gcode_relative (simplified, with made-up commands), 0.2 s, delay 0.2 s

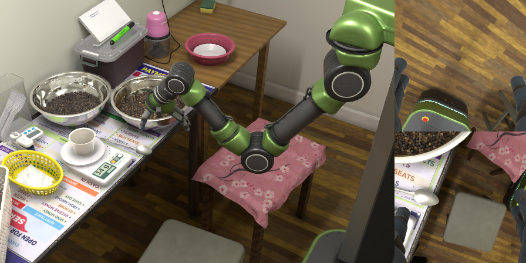R 223 -718 864, -26 -6 -96, -48 87 7, 126, tips 0 -75 146, 12 74 147, -12 74 147. L 718 221 637, 3 -1 -100, 45 -89 2, 126, tips 0 75 145, 12 -74 147, -12 -74 147. Camera 1275 26 1881, -67 -40 -63, -52 85 1

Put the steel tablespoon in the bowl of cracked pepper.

T2 G91 G1 X-0.1 Y-0.5 Z-0.1
